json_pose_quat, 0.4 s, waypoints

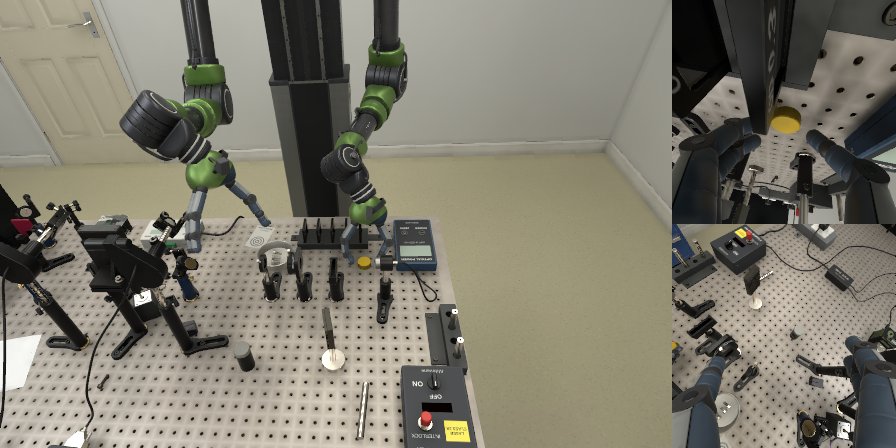R 616 -74 251, 52 27 -81, 70 -68 22, 126, tips 0 -75 146, 12 74 147, -12 74 147. L 473 171 28, 50 -9 -86, -2 99 -11, 48, tips 0 33 146, 12 -32 147, -12 -32 147. Camera 1166 188 751, -75 -9 -66, -6 100 -6
{"right": {"position": [0.616, -0.074, 0.251], "rotation": [0.015, -0.866, -0.397, -0.305], "gripper": 0.126, "thumb": [0.000, -0.075, 0.146], "index": [0.012, 0.074, 0.147], "middle": [-0.012, 0.074, 0.147]}, "left": {"position": [0.473, 0.171, 0.028], "rotation": [0.261, -0.026, 0.964, -0.052], "gripper": 0.048, "thumb": [0.000, 0.033, 0.146], "index": [0.012, -0.032, 0.147], "middle": [-0.012, -0.032, 0.147]}}

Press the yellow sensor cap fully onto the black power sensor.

{"right": {"position": [0.616, -0.073, 0.251], "rotation": [0.014, -0.865, -0.397, -0.306]}, "left": {"position": [0.472, 0.171, 0.019], "rotation": [0.261, -0.026, 0.964, -0.053], "gripper": 0.047, "thumb": [0.000, 0.031, 0.146], "index": [0.012, -0.030, 0.147], "middle": [-0.012, -0.030, 0.147]}}
